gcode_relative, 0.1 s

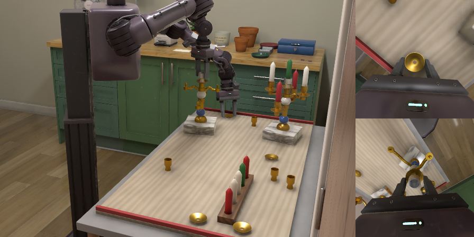R 427 129 275, 0 0 -100, -43 90 0, 46. L 605 274 27, 4 -26 -97, -99 -16 0, 52. Base. Camera 31 -1648 729, 15 93 -34, 99 -16 1

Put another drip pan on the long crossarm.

T1 G91 G1 X0.1 Y0.0 Z6.0
T2 G91 G1 X0.0 Y0.0 Z7.0 A0.0 B0.0 C0.0 S42.4
